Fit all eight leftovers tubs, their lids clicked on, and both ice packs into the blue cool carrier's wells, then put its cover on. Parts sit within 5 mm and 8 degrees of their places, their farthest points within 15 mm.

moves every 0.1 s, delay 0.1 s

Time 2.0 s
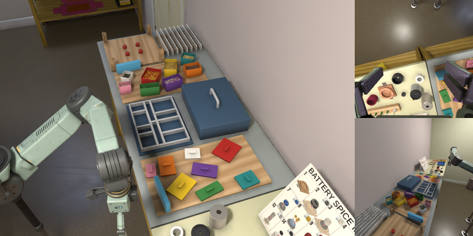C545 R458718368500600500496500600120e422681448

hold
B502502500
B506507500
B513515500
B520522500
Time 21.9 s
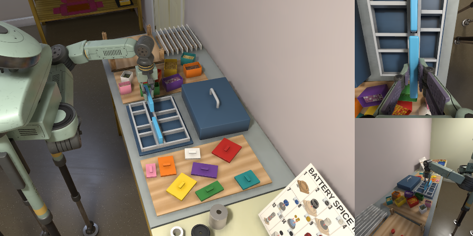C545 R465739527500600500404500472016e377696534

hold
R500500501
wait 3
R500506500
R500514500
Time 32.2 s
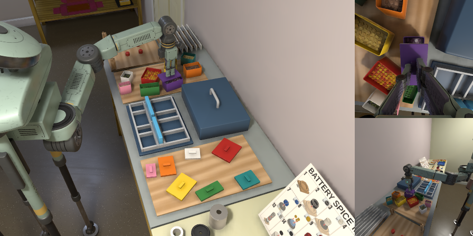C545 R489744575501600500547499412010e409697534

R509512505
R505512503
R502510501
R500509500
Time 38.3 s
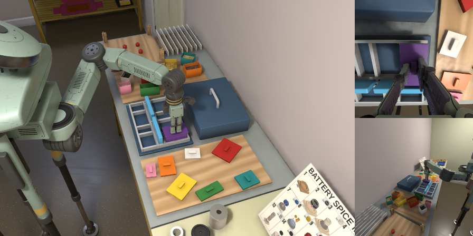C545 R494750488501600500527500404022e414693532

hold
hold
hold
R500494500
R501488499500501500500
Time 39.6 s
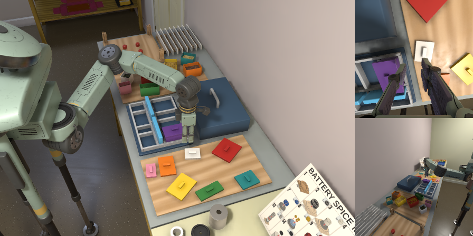C545 R508748469500600500506500400033e436691523

R512516485500505499500
R506512492
R502507498
hold
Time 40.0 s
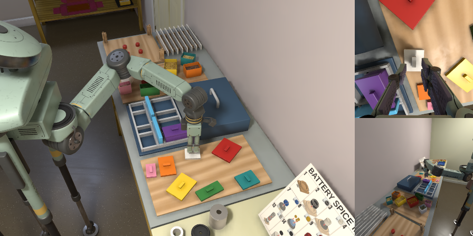C545 R512753465500600500502500400033e441694521

hold
hold
R500505500
R500511500
R500515499
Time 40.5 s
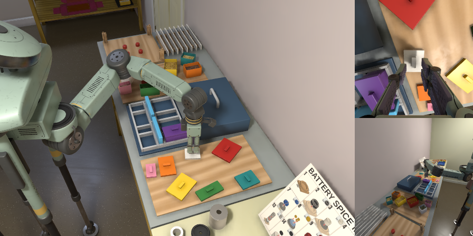C545 R512755465500600500502500400033e441695522

R501515499
R500513500
R500510500500500500467
R500506500
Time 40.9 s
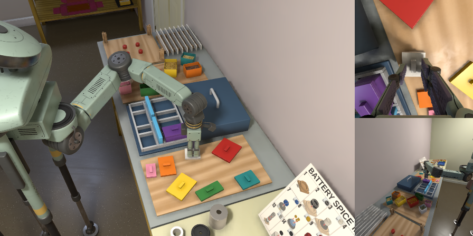C545 R512760465500600500502500400033e441697522

R500503500
hold
hold
hold
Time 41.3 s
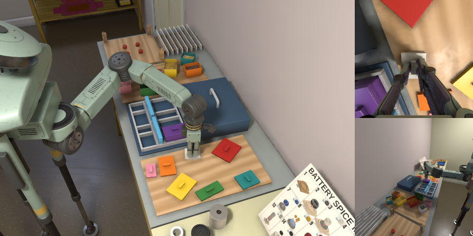C545 R512762465500600500502500400011e441698522

hold
hold
hold
R500493500
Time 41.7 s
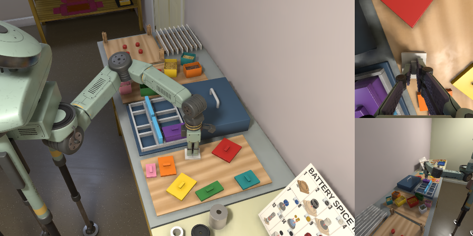C545 R512762465500600500502500400011e441698522

R499483501
R497471504500498500500
R494464509500497500500
R488461519500494500500
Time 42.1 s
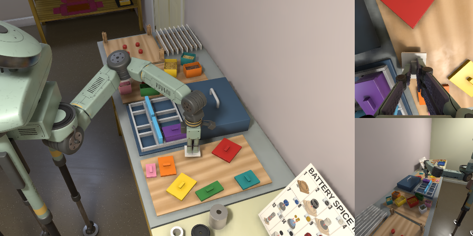C545 R511753466501600500504500400010e438693522

R482461528500490501500e471484509
R475465537500486501500e462487513
R470474543500485501500
R468483547500484501500
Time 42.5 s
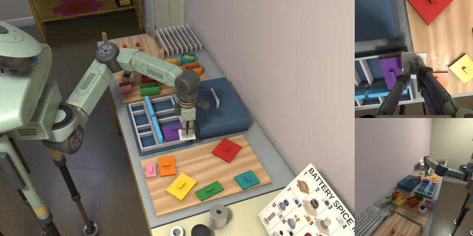C545 R503738479501600500519500402010e424687527

R467489548500484500500
R467494549500484500500
R466498550500483501500
R466501550500483501500
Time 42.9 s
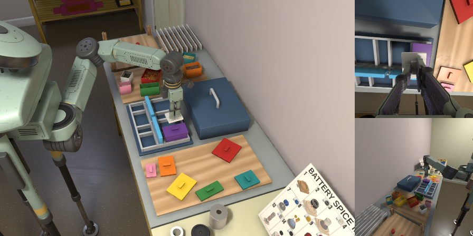C545 R491734496501600500537499407010e408686531

R467503549501484501500
R466504550501484501500
R466504550500483500500
R466504550500483500500
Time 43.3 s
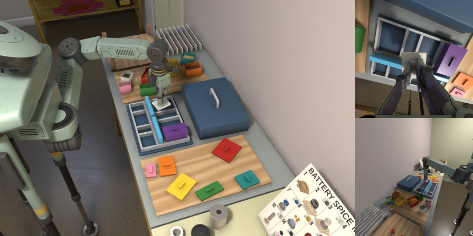C545 R476735519500600500561500421010e385689533

R467504549500484500500
R466504550501484501500
R466504550501484501500
R466504550500484500500
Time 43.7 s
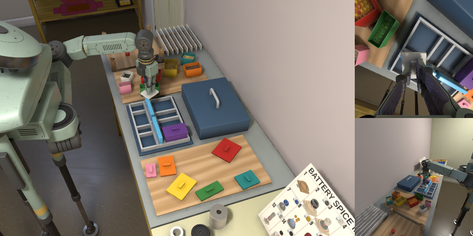C545 R464737537501600500576499435010e374690532

R466505550500483500500
R467505550500483500500
R467505549501484501500
R467505549501486501500
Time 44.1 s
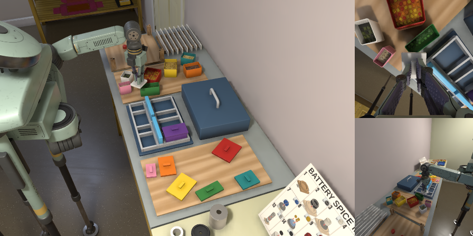C545 R450739558501600499589499454010e365693530

R468505547501488500500
R472506542501491500500
R477506534501495500500
R483506525
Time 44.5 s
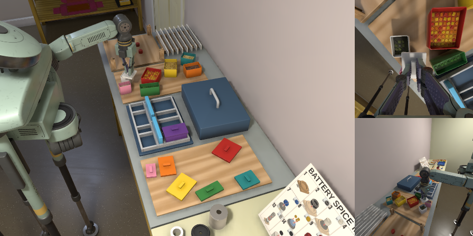C545 R437741577501600499596499471010e361695529

R490505516501499500500
R495503508
hold
hold
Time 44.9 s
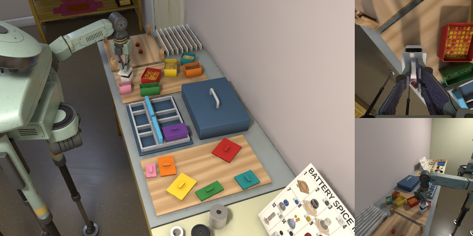C545 R432743585501600500596499473010e361696529

hold
hold
R502503503
R503507507
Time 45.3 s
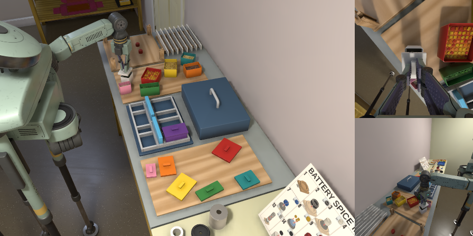C545 R432743585501600500596500473010e361696529

R502511507
R501512504
R501511501
R501509500
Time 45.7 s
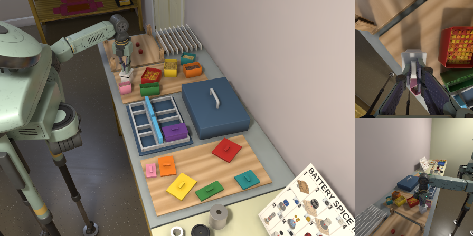C545 R433748587501600500596500473010e362699531

R500508500
R499508500
R500510500
R500512500
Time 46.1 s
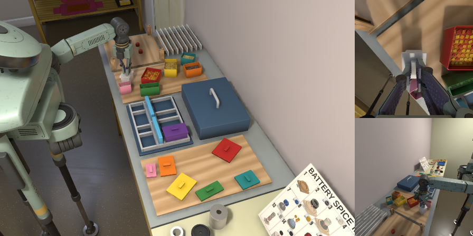C545 R433750587501600501596500473010e362700531

R500517500
R500522500
hold
R500522500
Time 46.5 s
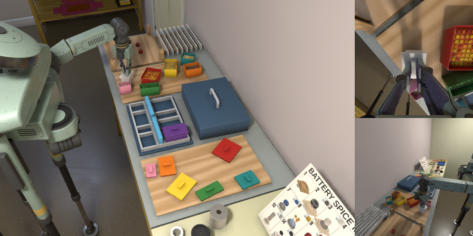C545 R433750587501600501596499473010e362700531

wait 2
R500515500
R500506500
R500492500e501498500
R500475500500501501500e504491499
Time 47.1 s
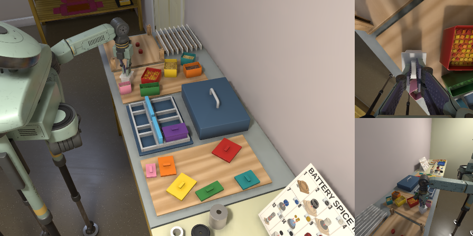C545 R433750587500600500596500473010e362700531

R501457498500506500500
R502450495500511500500
R503454489500516500500
R505463484500518501500
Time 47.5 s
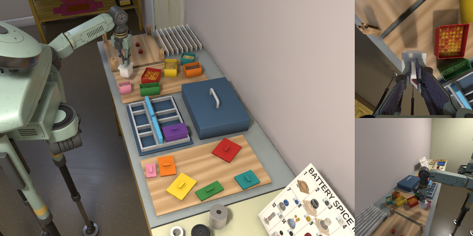C545 R433732585500600501592500460010e365692529

R508471476500519500500
R510482471499518500500
R511493465499519500500
R513502463500519500500
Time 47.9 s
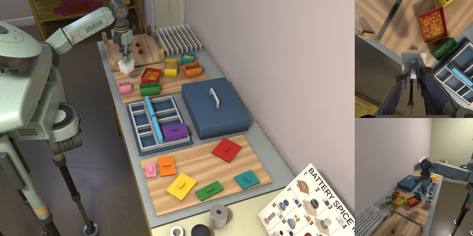C545 R437723573500600501578500437010e363688527

R514507461500520500500
R513508461499520500500
R513508461499520500500
R513508461499520500500
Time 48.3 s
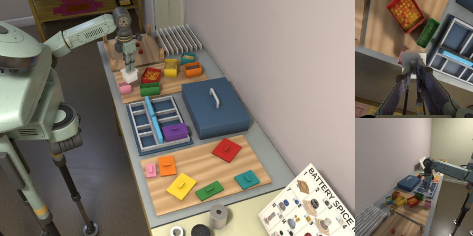C545 R442726557500600501557501418010e360690527

R513508462499519500500
R513509462499519500500
R512509464500516500500
R511509467500512500500
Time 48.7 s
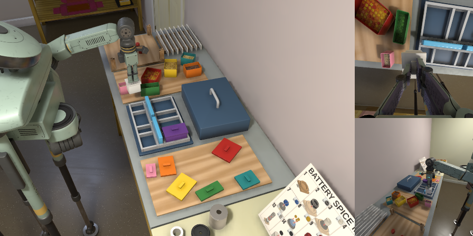C545 R447730542500600501534501406010e361692528

R509508475499507500500
R506507484
R503504492
hold
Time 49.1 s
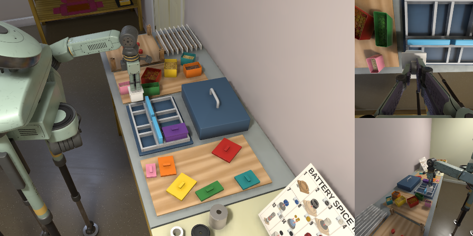C545 R450732534500600500528500404010e362693529

hold
hold
R499507500
R499515500
R500522500
